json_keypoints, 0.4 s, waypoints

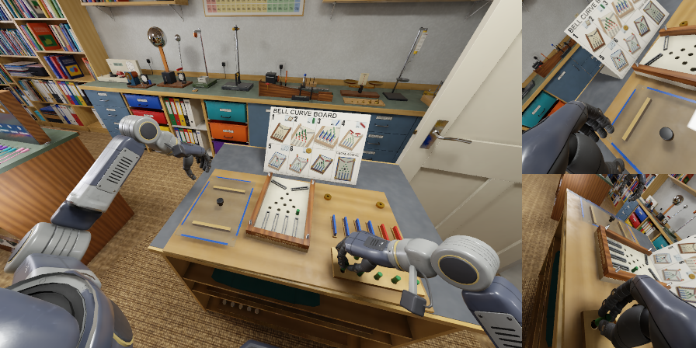R 369 -166 66, 3 4 -100, 56 83 5, 2, tips 15 38 124, 24 54 125, 6 56 125, -10 40 62, -21 39 56. L 550 333 152, 0 0 -100, -91 42 0, 39, tips 15 -20 124, 21 -74 125, 4 -74 125, -12 -74 122, -28 -76 109. Base. Camera 116 18 564, 74 16 -65, 21 -98 0
{"right": {"points": [365.8, -170.8, 185.5, 363.3, -174.8, 65.0, 375.6, -156.6, 66.2], "thumb": [15.4, 38.2, 123.5], "index": [24.3, 54.4, 125.1], "middle": [5.5, 55.9, 124.7], "ring": [-10.0, 39.9, 62.3], "little": [-20.8, 39.4, 56.0]}, "left": {"points": [550.4, 332.5, 271.6, 523.5, 345.3, 151.6, 577.3, 320.2, 151.5], "thumb": [15.3, -19.7, 124.1], "index": [20.9, -73.8, 125.1], "middle": [4.1, -74.2, 125.0], "ring": [-12.4, -74.3, 121.7], "little": [-27.5, -76.2, 109.3]}, "base": [0.0, 0.0, 0.000]}

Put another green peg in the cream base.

{"right": {"points": [417.3, -131.6, 218.2, 415.5, -134.2, 97.9, 426.7, -117.6, 99.0], "thumb": [16.7, 47.5, 120.3], "index": [22.0, 48.6, 123.4], "middle": [5.7, 49.8, 122.9], "ring": [-10.0, 40.3, 58.1], "little": [-21.0, 39.9, 53.1]}, "left": {"points": [550.9, 332.6, 271.3, 523.9, 345.4, 151.3, 577.9, 320.2, 151.3], "thumb": [14.8, -19.4, 123.6], "index": [20.9, -74.0, 125.1], "middle": [4.1, -74.0, 125.4], "ring": [-12.4, -74.1, 121.7], "little": [-27.5, -76.8, 109.3]}, "base": [-0.1, -0.1, 0.000]}
